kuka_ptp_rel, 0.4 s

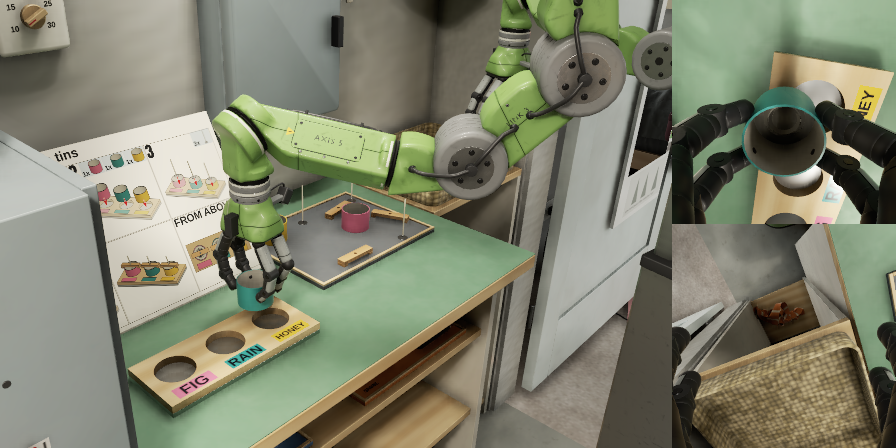R joints -8 -38 90 59 123 143 53, 426 -151 209, 0 0 -100, 20 98 0, 126, tips 18 -74 147, 18 74 147, -18 74 147, -18 -74 147. L joints 47 -12 44 69 45 -125 15, 351 482 74, 1 -1 -100, -95 -30 -1, 41, tips 19 29 146, 18 -29 146, -18 -28 146, -18 29 146. Torso joints 806. Base. Camera -443 909 624, 72 -53 -45, -59 -81 1

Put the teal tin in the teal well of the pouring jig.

L: PTP_REL {A1 9.66, A2 7.38, A3 -3.54, A4 -5.38, A5 -0.68, A6 1.86, A7 -10.77}
L: GRIP(26.4)
